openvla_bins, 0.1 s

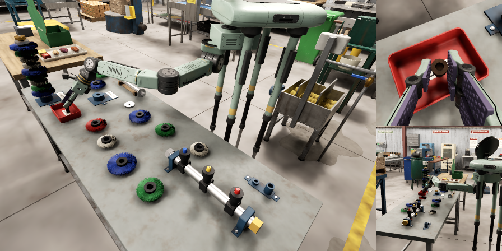R -603 -112 1005, -68 69 25, -32 -59 74, 22. Base. Camera 617, 5 -79 -61

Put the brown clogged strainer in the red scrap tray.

128 130 129 128 128 128 35 128 128 128
